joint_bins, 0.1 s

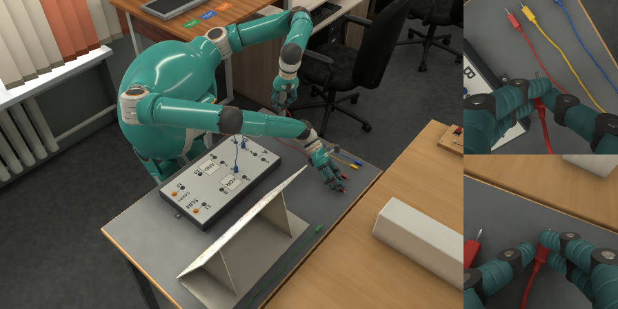R joints 117 12 -113 58 -123 61 -10, 705 38 19, 77 -18 -61, 7 -93 36, 5, tips 0 -13 145, 12 6 146, -12 12 147. L joints 113 66 -71 113 -67 97 116, 404 150 171, -13 2 -99, 73 68 -8, 0, tips 0 9 144, 12 1 143, -12 -12 148. Torso joints 433. Base. Camera 951 -895 1109, -43 56 -71, 82 56 -5

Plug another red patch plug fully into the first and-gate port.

129 128 128 128 128 128 128 0 128 136 123 128 122 124 128 121 124 128 128 128 128 128 128 128 0 128 128 128 128 128 128 128 128 128 128 128 128 128
